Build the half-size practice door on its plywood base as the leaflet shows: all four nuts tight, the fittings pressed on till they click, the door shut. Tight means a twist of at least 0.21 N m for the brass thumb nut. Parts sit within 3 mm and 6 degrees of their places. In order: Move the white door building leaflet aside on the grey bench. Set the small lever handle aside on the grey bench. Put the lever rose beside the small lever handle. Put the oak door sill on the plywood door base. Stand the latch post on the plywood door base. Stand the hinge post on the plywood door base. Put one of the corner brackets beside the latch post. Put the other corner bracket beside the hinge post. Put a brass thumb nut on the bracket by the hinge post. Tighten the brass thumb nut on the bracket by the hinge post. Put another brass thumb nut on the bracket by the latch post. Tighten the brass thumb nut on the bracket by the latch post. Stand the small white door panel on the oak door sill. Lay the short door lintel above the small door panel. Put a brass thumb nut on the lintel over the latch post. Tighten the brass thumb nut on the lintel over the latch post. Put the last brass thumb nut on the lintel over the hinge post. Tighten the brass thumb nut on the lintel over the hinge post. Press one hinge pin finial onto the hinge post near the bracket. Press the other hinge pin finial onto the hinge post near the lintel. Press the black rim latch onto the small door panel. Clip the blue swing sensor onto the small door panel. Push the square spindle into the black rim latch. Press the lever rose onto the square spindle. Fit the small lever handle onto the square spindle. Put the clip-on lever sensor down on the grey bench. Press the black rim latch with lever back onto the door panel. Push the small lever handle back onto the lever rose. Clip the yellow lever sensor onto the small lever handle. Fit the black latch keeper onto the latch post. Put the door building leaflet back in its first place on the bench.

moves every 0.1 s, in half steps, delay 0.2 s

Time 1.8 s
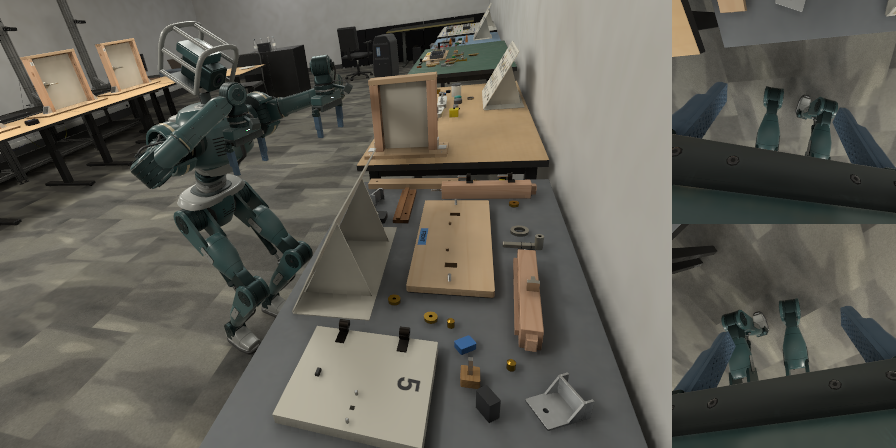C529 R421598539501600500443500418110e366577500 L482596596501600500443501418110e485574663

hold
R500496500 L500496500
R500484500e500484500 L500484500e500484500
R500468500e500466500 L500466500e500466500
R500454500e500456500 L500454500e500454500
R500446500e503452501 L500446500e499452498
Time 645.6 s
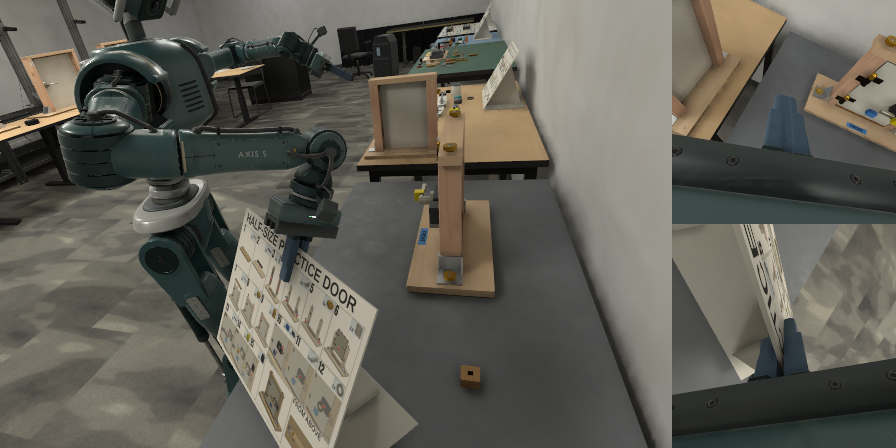C529 R468594386461589475424454454003e419531378 L504553592582557498497500400000e401526640

R523498594500532500500
R524500593500532500500e547506527
R524500591500528500500e547502529
R524498591500524500500
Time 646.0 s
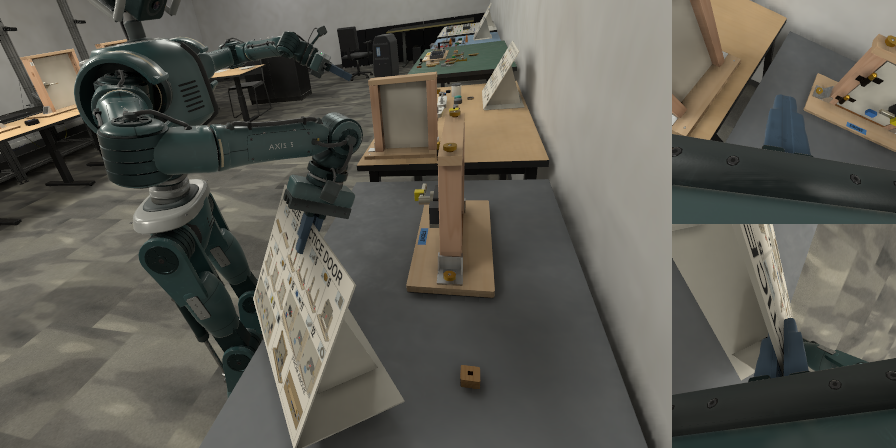C529 R472594406457589486415455473003e429534382 L504553592582557498497500400000e401526640

R526498591500524500500
R528498590500524500500
R526500591499522503500
R526500591499522503500
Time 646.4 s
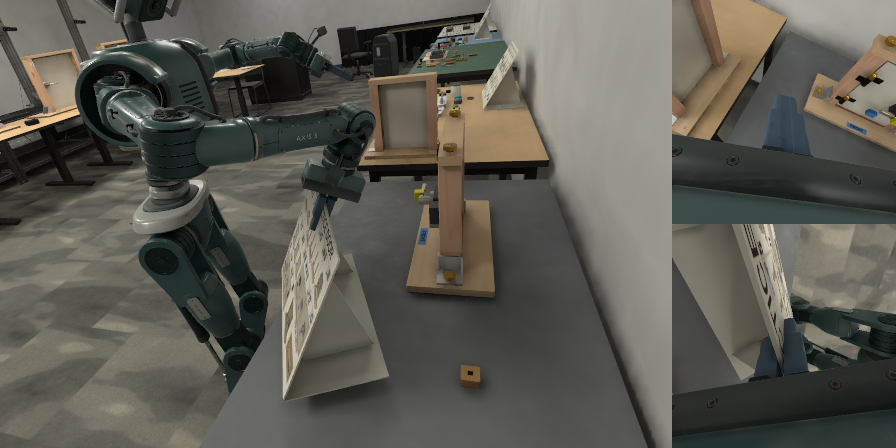C529 R478594426455589495411455491003e439536389 L504553592582557498497500400000e401526640

R526498591501520502500
R528498590501518502500
R529498589501518504500
R529500589501516504500
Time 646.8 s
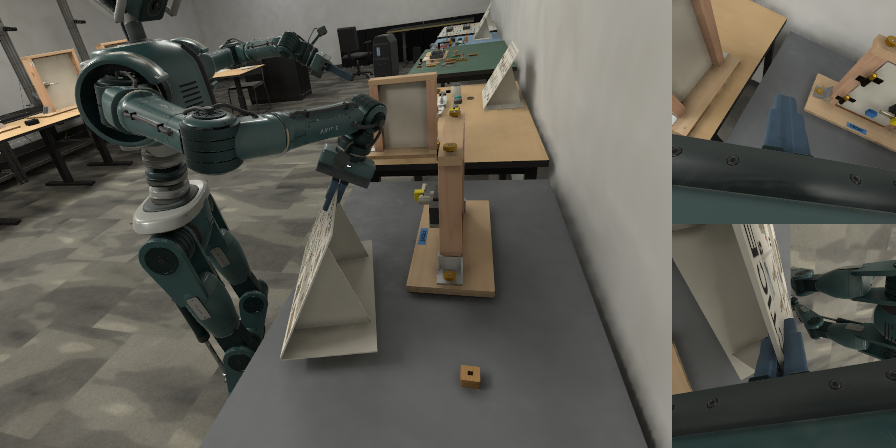C529 R483594445454589503412453507003e449539399 L504553592582557498497500400000e401526640

R529498589501516504500e538502563
R529500587501514504500e534500565
R525508576501512502500
R518520561501510502500
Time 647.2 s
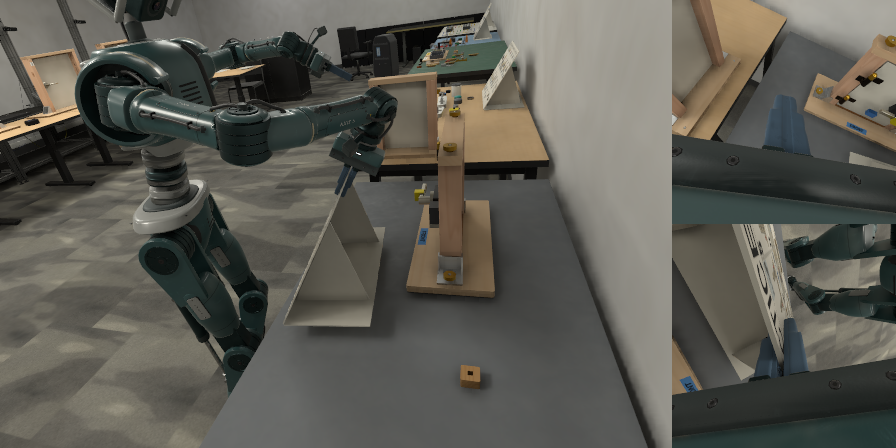C529 R490594465452587510415451518003e458541412 L504553592582557498497500400000e401526640

R511526534501508502500
R504528513
R500518500
hold
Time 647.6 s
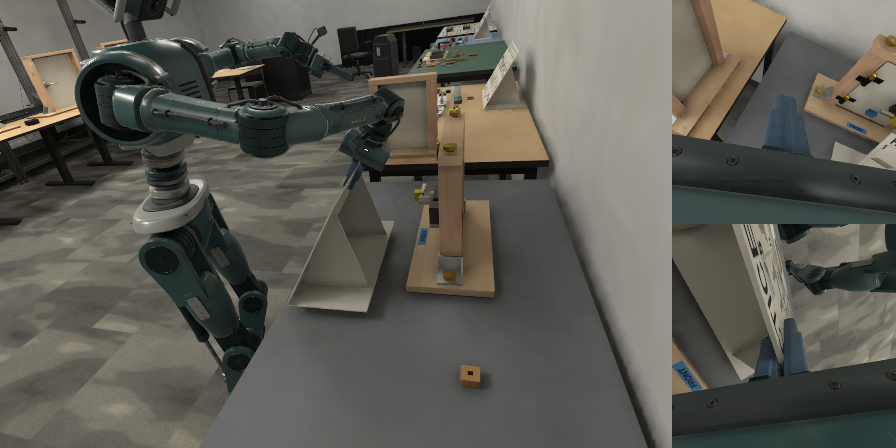C529 R494598478451586514417449524003e462543423 L504553592582557498497500400000e401526640

R500498500
hold
R500500500
R500510500501498502500
R500522500
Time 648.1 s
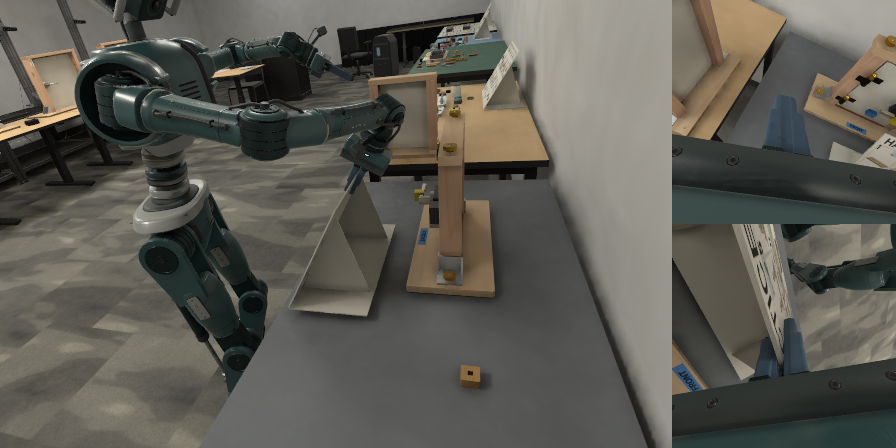C529 R494601478451586514417449524003e462544424 L504553592582557498497500400000e401526640

R498524501
R500518500
R499510498
hold
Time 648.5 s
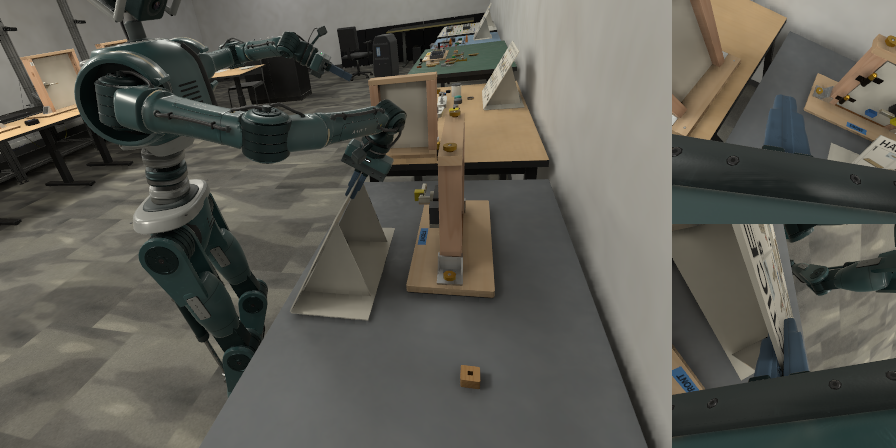C529 R494604478451586514417449523003e462546425 L504553592582557498497500400000e401526640

hold
R499508498499500503540
R497508499499500503540
R497506499499500503540
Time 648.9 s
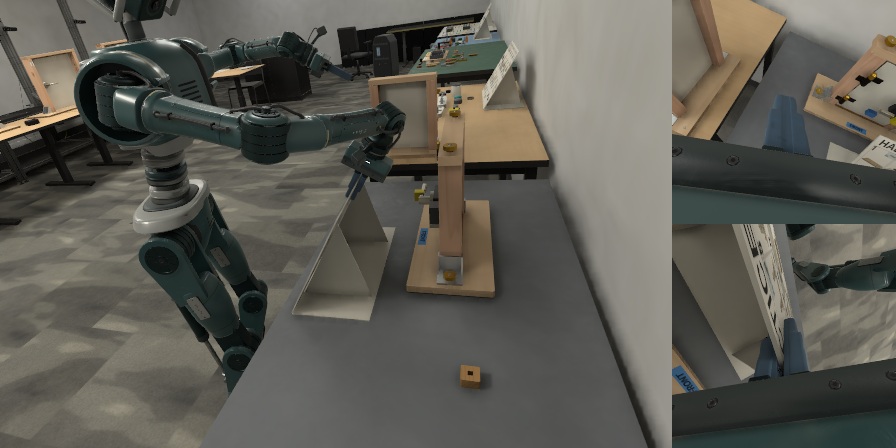C529 R494605479452586515417450523003e462546425 L504553592582557498497500400000e401526640

hold
hold
hold
hold
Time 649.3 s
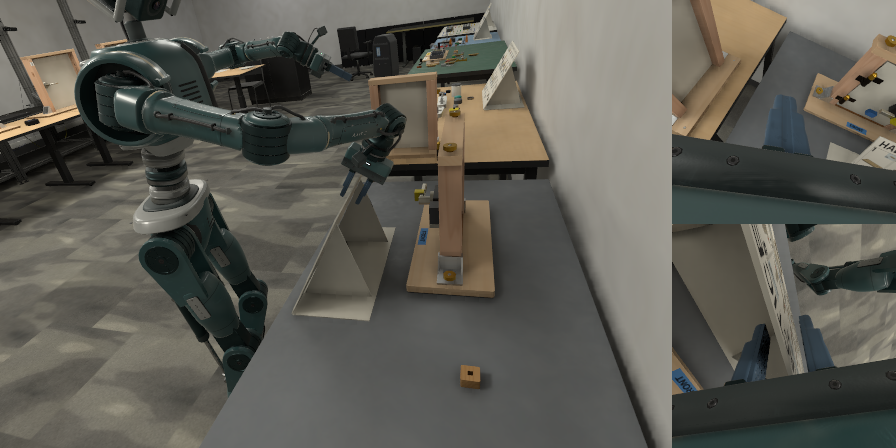C529 R494606478451586514417449523036e462547425 L504553592582557498497500400000e401526640

hold
R502498499 L500500500500500500514
R509486497 L500500500500500500510
R517470494 L500500500500500500518
R527452493
